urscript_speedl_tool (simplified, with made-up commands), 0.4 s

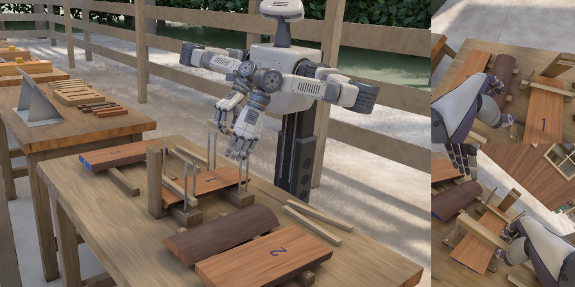R 60 452 1334, 0 100 -6, -77 -4 -63, 15, tips 15 32 124, 20 62 125, 4 61 125, -13 60 122, -27 59 109. L 66 427 1109, -26 87 42, 25 -36 90, 56, tips 15 -12 125, 21 -82 126, 4 -83 125, -13 -83 122, -27 -85 109. Base. Camera 688, 1 35 94, 100 -3 0

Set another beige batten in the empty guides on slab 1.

right: speedl(in_tool([0.041, 0.035, 0.018, -0.02, 0.01, -0.01]), a=5)
right: rq_move(253)
right: set_thumb([-0.003, 0.000, 0.000])
right: set_index([0.000, 0.000, 0.000])
right: set_middle([0.000, 0.000, 0.000])
right: set_ring([0.000, 0.000, 0.000])
right: set_little([0.000, 0.000, 0.000])
left: speedl(in_tool([-0.004, -0.001, -0.001, -0.01, 0.01, 0.00]), a=5)
left: rq_move(107)
left: set_thumb([0.000, 0.000, 0.000])
left: set_index([0.000, 0.000, 0.000])
left: set_middle([0.000, 0.000, 0.000])
left: set_ring([0.000, 0.000, 0.000])
left: set_little([0.000, 0.000, 0.000])
set_base([0.000, 0.000, 0.000])
